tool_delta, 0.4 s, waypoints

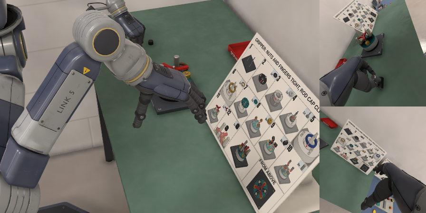R 3 538 620, 0 100 0, 96 0 28, 96, tips 15 -12 123, 21 106 124, 4 106 125, -13 107 122, -28 104 102. L -116 806 1277, 2 100 -2, -75 3 66, 5, tips 15 -32 124, 16 -59 126, 6 -44 68, -10 -40 60, -21 -39 54. Base. Camera 865, -1 64 77, 100 2 0

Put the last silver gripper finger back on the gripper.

R500500500500500500500t500500500 L502487479500499497495t501486496i502513495m500500497r500500499l500499498 B500500500
